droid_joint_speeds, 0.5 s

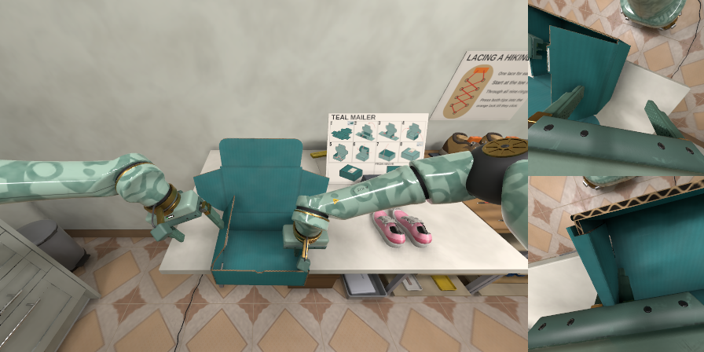R joints 102 22 -126 104 -120 65 -111, 454 -106 870, 13 0 -99, 1 100 0, 9. L joints 109 51 -116 115 -101 60 -130, 451 167 980, 11 -35 -93, -9 93 -36, 108. Torso joints 346. Base. Head 0 38. Camera 150 0 1395, 79 0 -62, 0 -100 0

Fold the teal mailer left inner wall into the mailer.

[0.00, -0.01, 0.00, 0.00, 0.00, 0.00, 0.00, 1.00, -0.03, -0.69, -0.22, -0.20, -0.45, 0.33, 0.40, 0.01, 0.000, 0.000, 0.000, 0.000, 0.00, 0.00]
